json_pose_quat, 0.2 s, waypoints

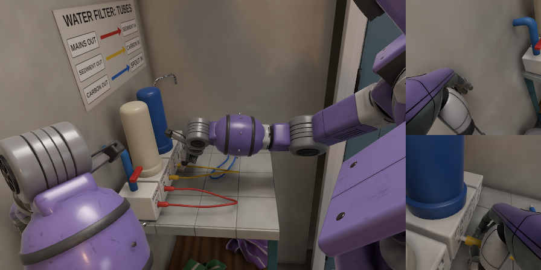R 659 -205 24, 33 26 -91, 40 -91 -12, 3, tips 16 34 106, 18 58 107, 7 45 63, -10 43 56. L 526 248 221, 0 0 -100, -100 0 0, 96, tips 15 12 123, 21 -106 124, 4 -106 125, -13 -107 122. Base. Camera 145 364 555, 51 -71 -48, -84 -54 -10
{"right": {"position": [0.659, -0.205, 0.024], "rotation": [0.100, -0.958, -0.188, -0.192], "gripper": 0.003, "thumb": [0.016, 0.034, 0.106], "index": [0.018, 0.058, 0.107], "middle": [0.007, 0.045, 0.063], "ring": [-0.010, 0.043, 0.056]}, "left": {"position": [0.526, 0.248, 0.221], "rotation": [0.000, -0.707, 0.707, 0.000], "gripper": 0.096, "thumb": [0.015, 0.012, 0.123], "index": [0.021, -0.106, 0.124], "middle": [0.004, -0.106, 0.125], "ring": [-0.013, -0.107, 0.122]}, "base": [0.000, 0.000, 0.000]}

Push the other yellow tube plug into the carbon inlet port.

{"right": {"position": [0.661, -0.204, 0.025], "gripper": 0.000, "thumb": [0.020, 0.047, 0.099], "index": [0.021, 0.045, 0.099], "middle": [0.007, 0.045, 0.064], "ring": [-0.010, 0.043, 0.055]}}
